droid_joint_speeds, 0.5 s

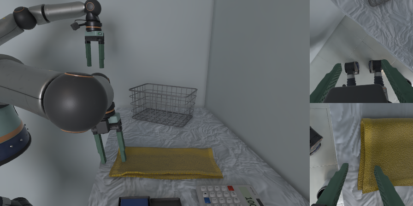R joints 65 87 -74 140 -107 88 17, 293 -342 25, 10 -14 -99, 59 -79 17, 52. L joints 125 0 -107 56 128 -97 54, 474 -5 271, 0 0 -100, 0 -100 0, 80. Torso joints 232. Camera -75 -805 361, 74 62 -26, 65 -76 3

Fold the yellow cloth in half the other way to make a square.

[-0.04, 0.00, -0.03, -0.07, -0.04, -0.06, -0.06, 0.66, 0.00, -0.01, 0.00, -0.01, 0.00, 0.00, 0.00, 0.00, 0.000]
